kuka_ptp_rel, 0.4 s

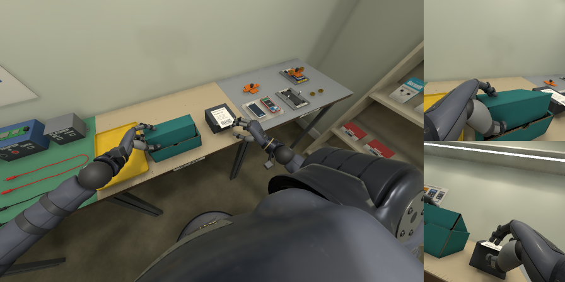R joints -40 33 15 118 -14 24 65, 407 -301 83, 75 47 -47, 54 -2 84, 26, tips 15 27 124, 24 67 125, 6 68 125, -10 40 66, -22 39 60. L joints 44 48 -70 120 11 -32 100, 502 16 115, 14 -75 -64, -96 6 -27, 61, tips 16 -10 125, 24 -81 126, 9 -90 126, -10 -41 62, -21 -39 56. Torso joints 669. Base. Camera 112 -33 569, 49 -26 -83, -47 -88 0

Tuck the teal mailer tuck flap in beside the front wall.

R: PTP_REL {A1 1.68, A2 0.56, A3 -0.96, A4 -0.88, A5 0.01, A6 -0.66, A7 0.15}
R: GRIP(26.0)
L: PTP_REL {A1 2.30, A2 -0.35, A3 -1.42, A4 0.49, A5 2.59, A6 -3.09, A7 -1.14}
L: GRIP(60.6)
L: SET_thumb({thumb_x -0.7, thumb_y 9.4, thumb_z 0.3})
L: SET_index({index_x 0.0, index_y -7.1, index_z 0.0})
L: SET_middle({middle_x 0.2, middle_y -6.9, middle_z 0.5})
L: SET_ring({ring_x 0.5, ring_y -0.6, ring_z 0.3})
L: SET_little({little_x 0.4, little_y -0.9, little_z 0.8})
